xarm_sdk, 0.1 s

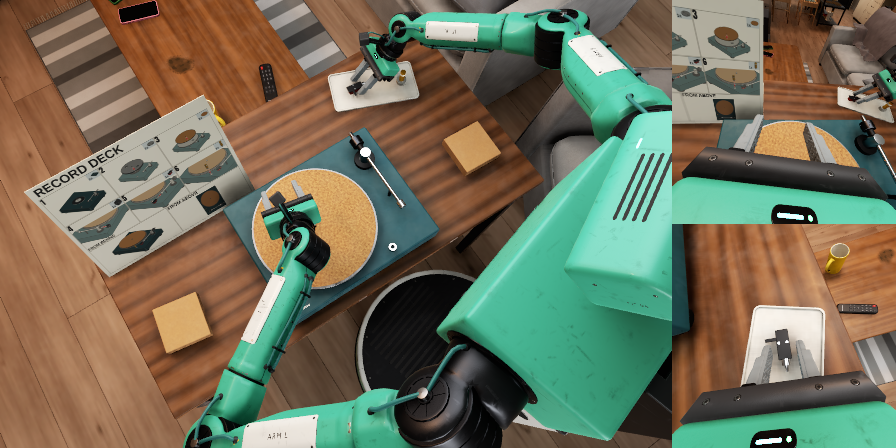R 686 -317 26, 22 54 -81, 92 -38 0, 35. L 569 94 200, 75 -36 -55, -43 -90 0, 60. Base. Camera 216 309 1247, 19 -22 -96, -74 -67 0
right.set_servo_cartesian([685.9, -316.9, 26.1, 179.9, -36.0, 67.7])
right.set_gripper_position(272)
left.set_servo_cartesian([568.6, 93.9, 199.7, 180.0, -56.9, -25.7])
left.set_gripper_position(461)
base.move(0.0, 0.0, 0.0)

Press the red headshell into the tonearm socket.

right.set_servo_cartesian([686.4, -315.7, 24.3, 179.8, -36.0, 67.7])
right.set_gripper_position(268)
left.set_servo_cartesian([568.3, 93.6, 199.9, 180.0, -56.9, -25.8])
